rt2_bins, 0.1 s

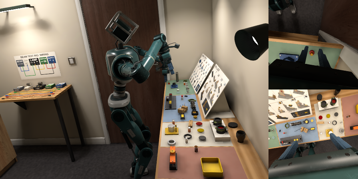R 355 -308 362, 28 -4 -96, -14 -99 0, 110. L 403 460 43, 0 0 -100, 29 96 0, 34. Base. Camera 155 -1592 723, -4 94 -34, 99 0 -14

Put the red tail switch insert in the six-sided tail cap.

0 128 128 128 128 128 128 0 135 126 125 128 128 128 175 128 128 128
